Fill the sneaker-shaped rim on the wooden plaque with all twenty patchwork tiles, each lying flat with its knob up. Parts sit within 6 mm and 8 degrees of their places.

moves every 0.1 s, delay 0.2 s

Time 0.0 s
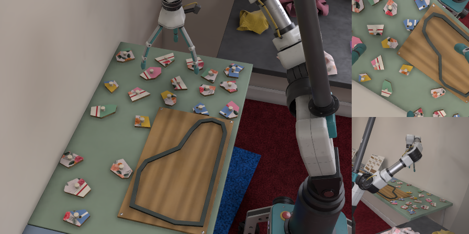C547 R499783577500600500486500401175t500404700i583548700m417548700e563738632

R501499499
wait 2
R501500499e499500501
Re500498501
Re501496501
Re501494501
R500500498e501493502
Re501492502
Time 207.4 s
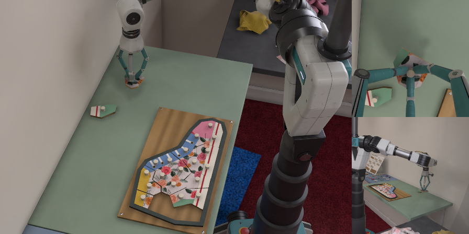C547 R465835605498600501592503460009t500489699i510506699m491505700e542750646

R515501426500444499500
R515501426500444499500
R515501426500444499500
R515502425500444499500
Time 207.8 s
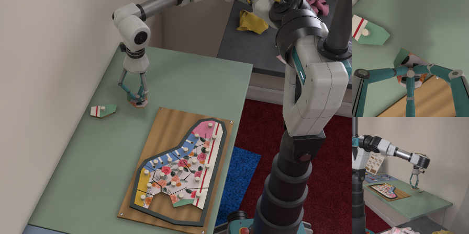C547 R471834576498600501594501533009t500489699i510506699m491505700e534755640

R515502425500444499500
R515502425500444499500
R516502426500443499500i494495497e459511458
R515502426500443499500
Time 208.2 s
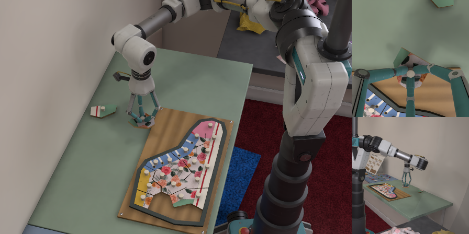C547 R476835553499600501561500579009t500489699i510506699m491505700e522761629

R515502426500444499500
R516503426500444499500
R516503425499444499500
R516503425499443499500
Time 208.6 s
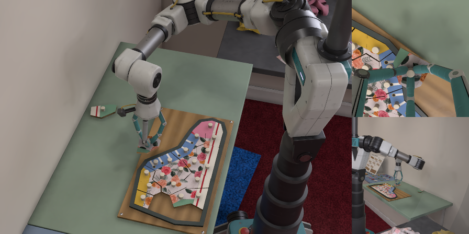C547 R481835528499600501499499600009t500489699i511506699m492505699e508765613

R515503426499444500500
R515504427499445500500
R514504433499449500500
R513504442499456500500
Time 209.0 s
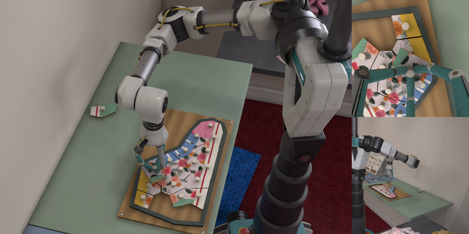C547 R487836499500600500432500573009t500489699i511505699m492505699e497766592

R509508458499468500500
R505513473499479500500i493497498m506495498
R502518487500489500500
R500520496
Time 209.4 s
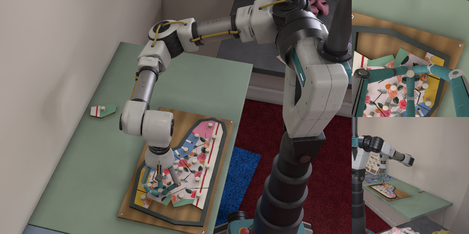C547 R490839485500600500410500544010t500489699i511506699m491505700e493766577

R499516500
R499510501
R499504501499500500500
hold
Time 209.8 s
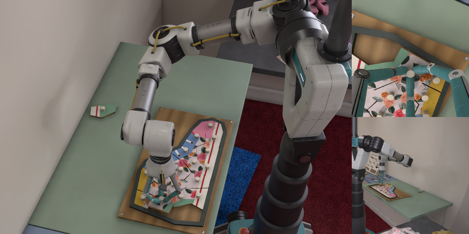C547 R490843484500600500409500542010t500489699i510506699m491505700e493768575

hold
R499503501500500500500
R499505501501499500500
R499509501502499499500
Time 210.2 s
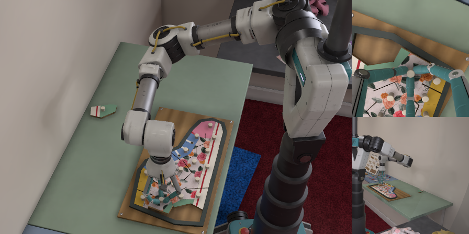C547 R490843484500600500409500542010t500489699i510506699m491505700e493768576

R499511501
R498511501502500498500
R497508502
R497506502
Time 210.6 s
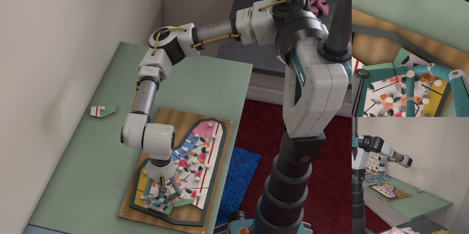C547 R490846484501600502409500541010t500489699i510506699m491505700e493769574

R498504502501500499500t500504499i495496498m505496498
Rt500501499i498499499m502499499
Rt500499500i501500500m499500500
Rt500499500i501501500m499501500
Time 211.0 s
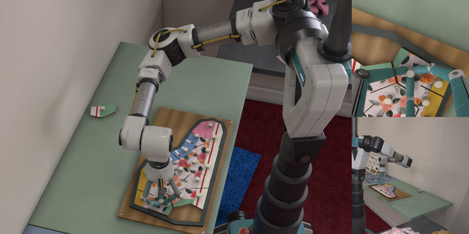C547 R490847485502600503409500541010t500488699i511506699m491505700e494769574

Rt500498500i502501500m498501500
Rt500498500i502501500m498501500
Rt500495500i504502500m495503500
Ri503502500
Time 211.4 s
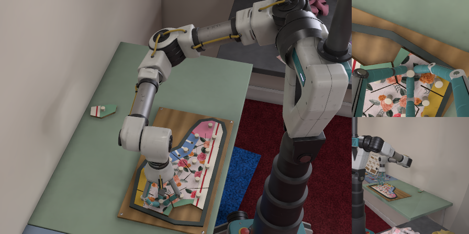C547 R490847485502600503409500541015t500486699i513507699m489506700e493769573

hold
hold
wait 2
R499492500t500497500i502501500m497502499
R498482502
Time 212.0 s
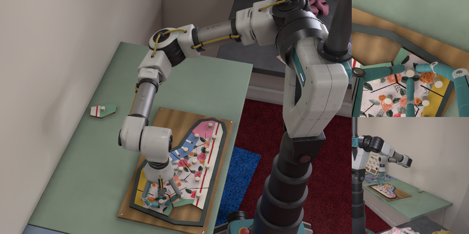C547 R490847485502600503409500541023t500482699i516509699m485509700e493769573

R495475507500500501500i502501500m498501500
R491476516
R484483530500500501500
R476490545500500502500
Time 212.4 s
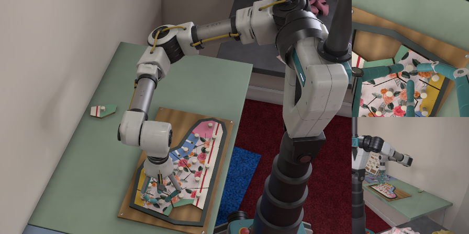C547 R489840486501600503409500541029t500479699i518510699m482510700e492766576

R468495559500500502500
R463497569500500503500
R461498574500500503500
R460499576500500503500
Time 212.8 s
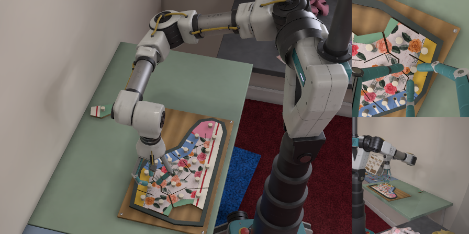C547 R480837504498600503409497541029t500479699i518510699m482510700e495761592

R460499576500500503500
R459500576500500503500
R459500576500500503500
R459501576500500503500
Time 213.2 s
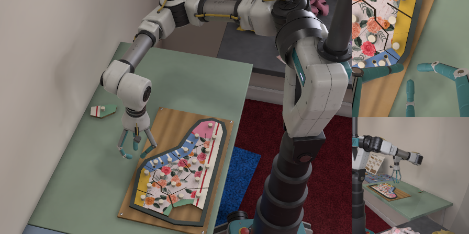C547 R466836529495600503409494541029t500479699i518510699m482510700e503756611

R460502576500500504500
R460503576500500504500
R460504576501500504500
R460504575
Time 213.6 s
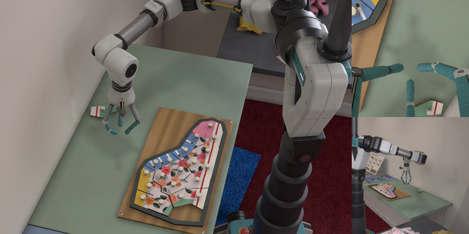C547 R453836555491600502409490541029t500479699i518510699m482510700e512752624

R463505568500500502500
R468506559
R476512544500500501500
R483518530
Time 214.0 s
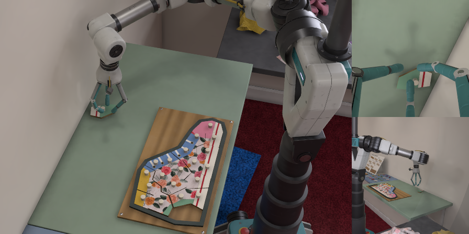C547 R441837578488599502410488541029t500479699i518510699m482510700e518750630

R491521516
R495519507
R498513502
hold
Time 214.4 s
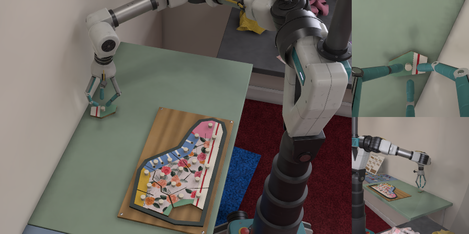C547 R437842586488599503410488541029t500479699i518510699m482510700e518752630

hold
hold
hold
hold
hold
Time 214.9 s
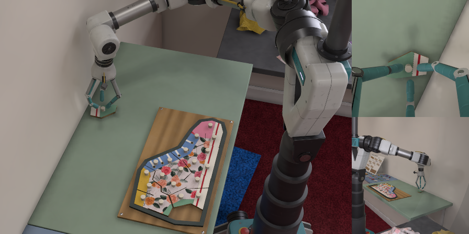C547 R437844586488599503410487541029t500479699i518510699m482510700e518752630

R498503501
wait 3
R499509501
R499515501t500502500i498499500m501499500
R499518501t500504499i495497499m506497498
R499516501t500502500i499499500m501499500
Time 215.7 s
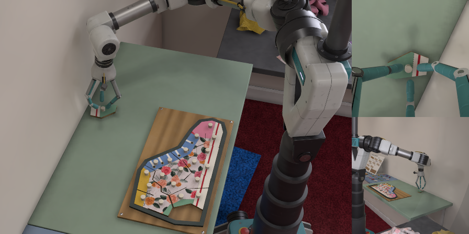C547 R437846586488599503410488541027t500480699i517510699m483510700e518753629

R499511502
R499507502
hold
R498503501
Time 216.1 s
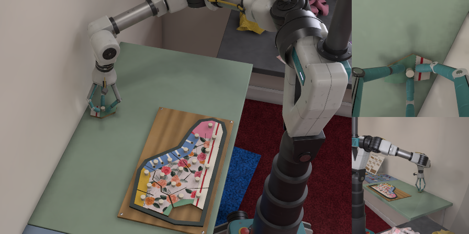C547 R437849586488599503410488541024t500481699i516509699m484509700e518755629

Rt500505500i496498500m505498500
hold
Ri496498500m505497500
R499503501t500505500i496498500m505497500
Ri496498500m505497500
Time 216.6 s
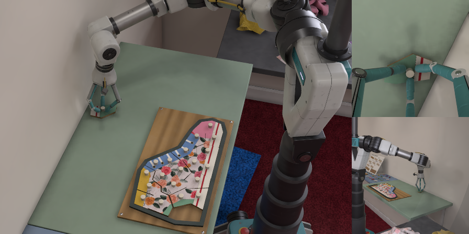C547 R437849586488599503410488541016t500486699i513507699m488507700e518755629

Rt500501500i496498500m501499499
Rt500502499i497498499m504497498
Rt500506498i493496497m509495496
Rt500506498
Rm508495497
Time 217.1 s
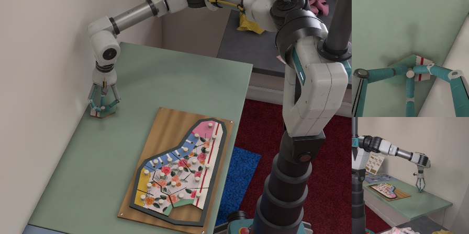C547 R437849586488599503410488541011t500488699i510506700m490506700e518755629

hold
hold
R498492501
R499481500
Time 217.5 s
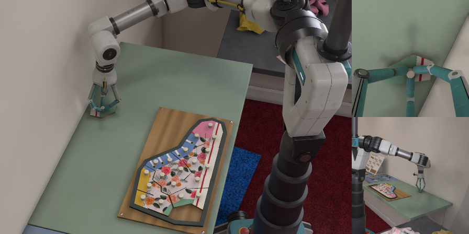C547 R437849586488599503410488541010t500489699i510506699m490506700e518755629

R501472496
R505470490
R512475479500500499500
R519482470500501498500
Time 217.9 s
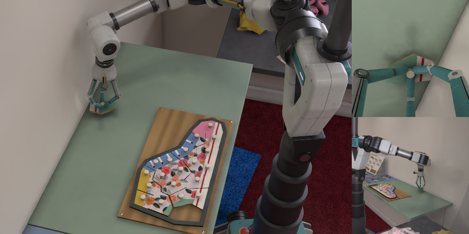C547 R438841585487599503410487541010t500489699i510506699m490506700e518752630

R526489459499505498500
R531495452498511498500
R533498448497522498500
R534499447496533498500
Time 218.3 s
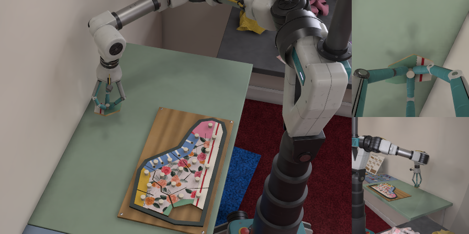C547 R446836572489599503412489545010t500489699i510506699m490506700e518751630

R534499446495545498500
R535500446494553498500
R535500446494557498500
R535501447495558498500
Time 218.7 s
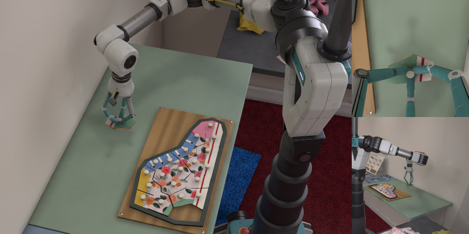C547 R459835551492600502448494585010t500489699i510506699m490506700e514754625

R534500447496559498500t500504499m507494497
R534500447496559498500
R534501446496560499500
R535502447496560499500
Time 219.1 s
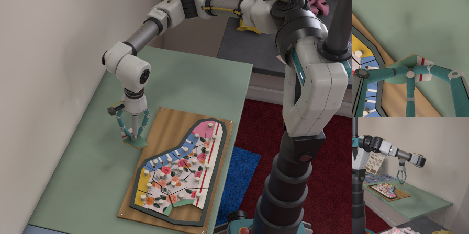C547 R472835533495600502513499599010t500489699i510506699m490506700e509760617

R535502447497559499500
R535502447497559498500
R534502446498559498500
R535502446498560498500e489527446
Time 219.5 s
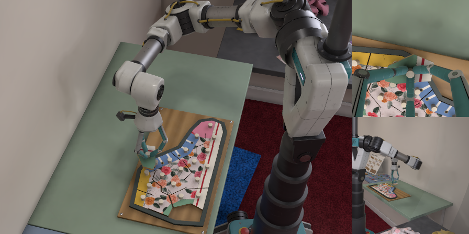C547 R482835517496600501567502574010t500488699i510506699m490505700e504769604

R535503446498560498500e487517445
R535503447498559498500e484506445
R534504447499559498500e485503442
R534504448499558498500e486501441
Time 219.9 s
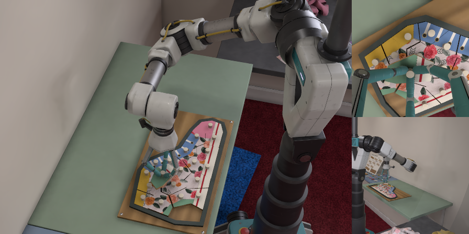C547 R494835498499600500599501514010t500488699i510506699m490505700e501776588

R531504452499554499500i495496498e488498443
R527505459499547500500e493501449
R520509470500535500500
R513513481500523499500
